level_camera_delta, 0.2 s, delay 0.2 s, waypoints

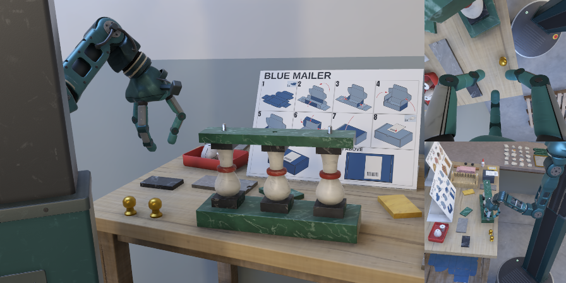R -136 258 1014, 7 100 2, -96 7 -26, 44, tips 0 -31 152, 26 15 151, -26 15 151. Base. Camera 428, -2 25 97, 100 6 0

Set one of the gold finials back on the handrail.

R430565505502497503502t500499501i502501502m499501502 B500500500
